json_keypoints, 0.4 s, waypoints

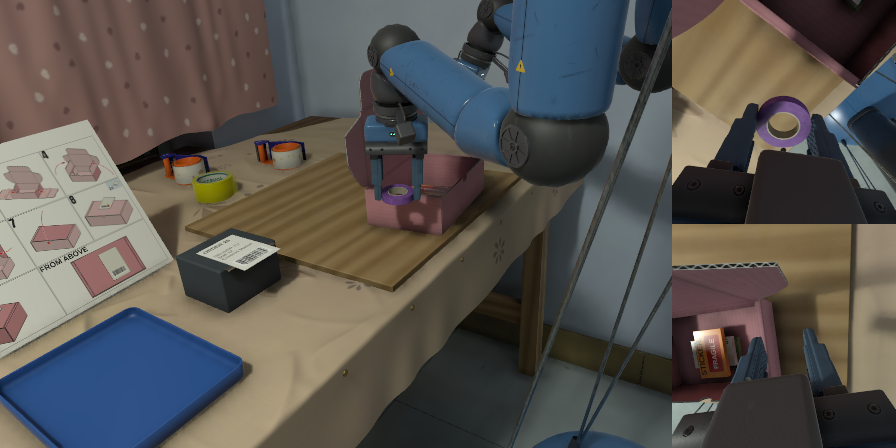R 498 -262 154, 38 18 -91, 23 -97 -10, 40. L 397 66 119, 9 -5 -99, -83 -56 -5, 52. Base. Camera -102 711 434, 65 -64 -41, -73 -67 -11
{"right": {"points": [452.3, -283.5, 263.3, 491.0, -233.0, 157.3, 504.6, -290.9, 151.5]}, "left": {"points": [386.4, 71.9, 238.6, 367.4, 45.5, 117.6, 427.2, 85.8, 120.9]}, "base": [0.0, 0.0, 0.000]}

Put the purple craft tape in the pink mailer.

{"right": {"points": [452.5, -283.7, 263.1, 491.1, -233.1, 157.1, 504.7, -291.0, 151.3]}, "left": {"points": [438.8, -72.6, 239.6, 409.5, -82.5, 119.0, 473.3, -64.9, 120.3]}, "base": [0.0, -0.2, 0.000]}
